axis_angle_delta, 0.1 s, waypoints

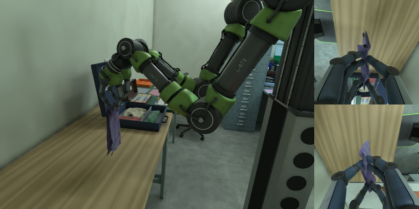R 587 -35 1102, 7 8 -99, -100 -1 -7, 0, tips 0 -12 147, 12 5 147, -12 6 147. L 587 55 1102, 7 -8 -99, 100 1 7, 2, tips 0 7 146, 12 -14 147, -12 -10 147. Base. Camera 291 768 1356, 14 -94 -31, -99 -16 5

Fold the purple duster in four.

right position: -0.1 -0.1 0.5; rotation: -0.12 0.99 0.03 0.6; gripper: 0.0; thumb: 0.0 3.4 -2.1; index: 0.0 -2.5 -1.4; middle: 0.0 -2.6 -1.5
left position: -0.1 -0.1 0.5; rotation: 0.29 0.74 -0.61 0.1; gripper: 0.0; thumb: 0.0 -3.3 -2.2; index: 0.0 2.6 -1.2; middle: 0.0 2.6 -1.4
base: 0.0 0.0 0.0
